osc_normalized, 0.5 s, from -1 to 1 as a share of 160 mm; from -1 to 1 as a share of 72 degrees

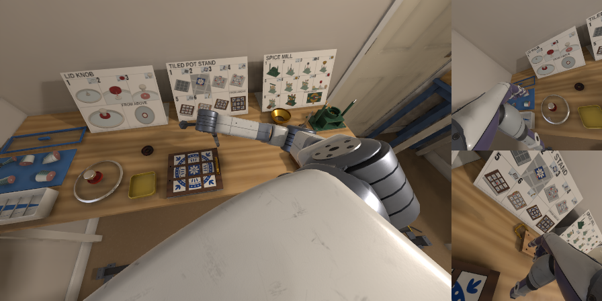R 494 -272 101, -13 -14 -98, 77 -64 -1, 65, tips 15 -8 124, 15 101 125, 6 44 74, -10 40 66, -22 39 59. L 522 275 448, 0 0 -100, -100 0 0, 96, tips 15 12 123, 21 -106 124, 4 -106 125, -13 -107 122, -28 -104 102. Base. Head -35 57. Camera 107 -40 661, 44 -31 -84, -57 -82 0

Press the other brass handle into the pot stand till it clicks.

[0.526, -0.439, -0.039, -0.092, 0.092, -0.166, -0.37, 0.000, 0.000, 0.000, 0.000, 0.000, 0.000, 0.000, 0.000, 0.000, 0.000, 0.000, 0.000, 0.000, 0.000, 0.000, 0.000, 0.000, 0.000, 0.000, 0.000, 0.000, -1.00, 0.000, 0.000, 0.000, 0.000, 0.000, 0.000, 0.000, 0.000, 0.000, 0.000, 0.000, 0.000, 0.000, 0.000, 0.000, 0.000, 0.000, 0.000, 0.000, 0.000]
